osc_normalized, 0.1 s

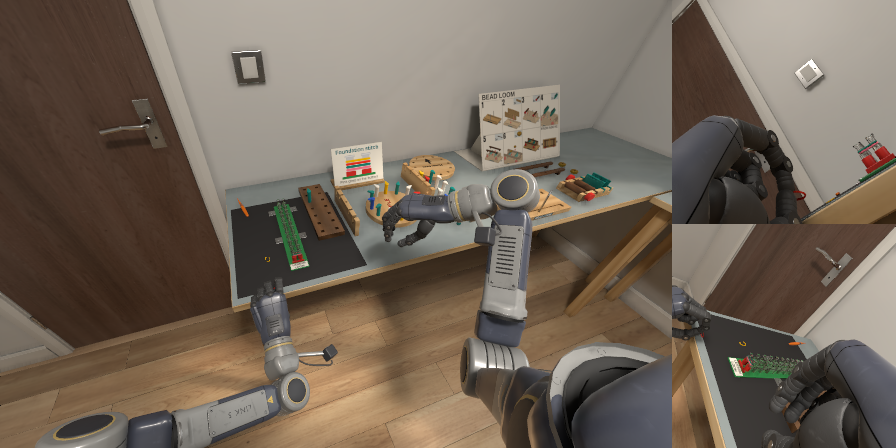R 493 -293 172, 22 27 -94, 60 72 35, 14, tips 15 32 124, 21 62 126, 3 61 125, -13 62 122, -27 64 110. L 565 -16 20, 94 0 -35, -35 0 -94, 0, tips 20 -41 107, 22 -51 109, 6 -44 71, -10 -40 63, -21 -39 57. Base. Camera 114 -28 596, 72 -24 -65, -32 -95 0

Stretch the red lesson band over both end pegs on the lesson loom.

[0.000, 0.000, 0.000, 0.000, 0.000, 0.000, 0.70, 0.000, 0.000, 0.000, 0.000, 0.000, 0.000, 0.000, 0.000, 0.000, 0.000, 0.000, 0.000, 0.000, 0.000, 0.000, 0.039, -0.034, 0.031, 0.004, 0.110, -0.025, 1.00, 0.000, 0.000, 0.000, 0.000, 0.000, 0.000, 0.000, 0.000, -0.006, 0.000, 0.000, 0.000, 0.000, 0.000, 0.000, 0.000, 0.000, 0.000]
